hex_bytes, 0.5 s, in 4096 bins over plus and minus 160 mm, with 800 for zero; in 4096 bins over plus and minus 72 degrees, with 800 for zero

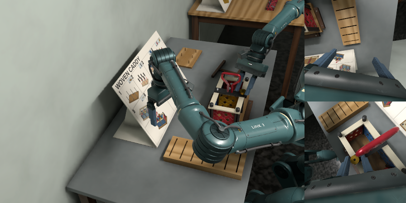R 293 828 1043, -36 85 -39, -74 0 68, 33. L -9 740 837, 0 100 0, -70 0 -72, 110. Base. Camera 954, -5 63 77, 100 8 0

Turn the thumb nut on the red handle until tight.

8037FE80161D7F4B27CAB800800800800800800000800800800
